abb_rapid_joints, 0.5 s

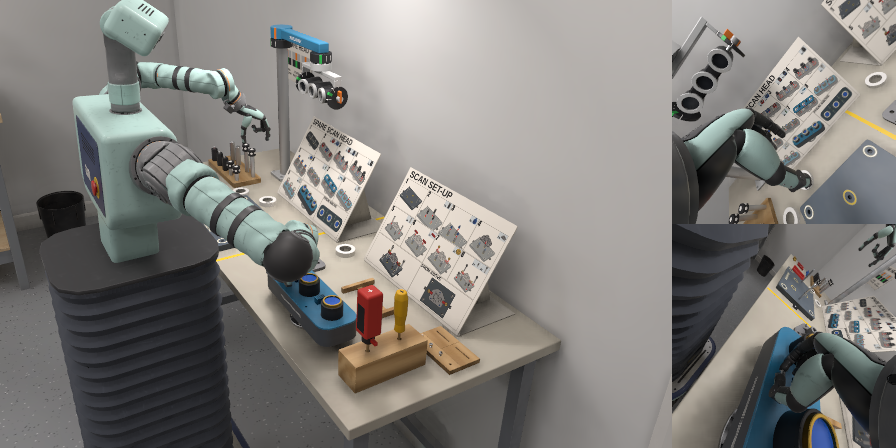R joints 34 72 -66 126 79 -41 -8, 302 -182 884, 0 0 -100, 26 96 0, 0, tips 15 29 90, 16 47 92, 5 36 58. L joints 48 88 -42 126 86 -76 74, 442 300 1090, 0 1 -100, -100 9 0, 40, tips 13 -3 105, 13 -75 105, 6 -37 62. Torso joints 330. Base. Camera -284 -1411 1746, 45 77 -46, 86 -50 1
T_ROB_R: MoveAbsJ [33.8,72.5,-65.6,125.8,79.3,-40.6,-7.6], vmax, fine, tool0;
T_ROB_R: g_MoveTo 0.0;
T_ROB_R: Set_thumb [14.7,29.4,90.3];
T_ROB_R: Set_index [15.7,47.3,91.8];
T_ROB_R: Set_middle [5.5,36.5,57.7];
T_ROB_L: MoveAbsJ [47.8,87.8,-41.6,126.4,85.7,-76.2,74.1], vmax, fine, tool0;
T_ROB_L: g_MoveTo 40.4;
T_ROB_L: Set_thumb [12.9,-3.0,105.0];
T_ROB_L: Set_index [12.8,-75.2,105.5];
T_ROB_L: Set_middle [5.7,-36.7,62.4];
Set_torso [330.1];
Set_base [0.0,0.0,0.0];

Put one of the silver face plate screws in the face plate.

T_ROB_R: g_MoveTo 6.6;
T_ROB_R: Set_thumb [14.6,24.4,90.5];
T_ROB_R: Set_index [15.2,52.7,91.7];
T_ROB_R: Set_middle [5.4,36.5,58.2];
T_ROB_L: g_MoveTo 39.7;
T_ROB_L: Set_thumb [12.6,-3.9,104.9];
T_ROB_L: Set_index [12.7,-74.8,105.3];
T_ROB_L: Set_middle [5.7,-36.7,62.5];
Set_base [0.0,0.1,0.0];
